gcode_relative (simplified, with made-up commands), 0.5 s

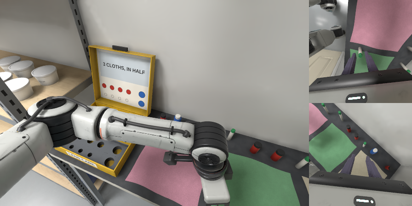R 345 -525 155, 40 12 -91, 28 -96 0, 44. L 319 -152 66, 1 -26 -97, 100 2 0, 35. Base. Head 3 41. Camera 154 4 550, 75 4 -66, 5 -100 0

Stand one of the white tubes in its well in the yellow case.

T2 G91 G1 X-0.7 Y-0.5 Z-17.6 A0.1 B0.1 C-0.5 S34.9
